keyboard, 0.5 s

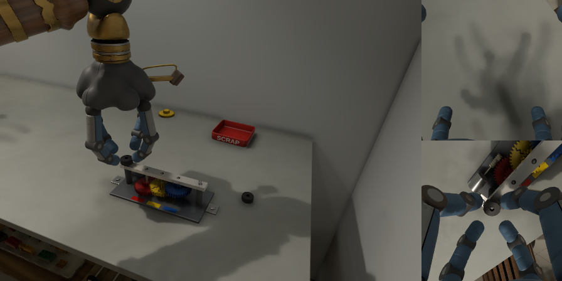R -158 285 436, 0 100 1, -41 0 -91, 39, tips 0 -30 178, 29 0 179, -1 29 178, -30 0 178. L -696 240 645, 63 69 -37, -20 -31 -93, 195, tips 0 110 179, 110 0 179, 0 -110 179, -110 0 179. Base. Camera 374, 3 50 87, 100 -6 0

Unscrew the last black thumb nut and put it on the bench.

R> f15 x14 thumb 0 7 0 index -8 0 0 middle 1 -7 0 ring 6 0 0
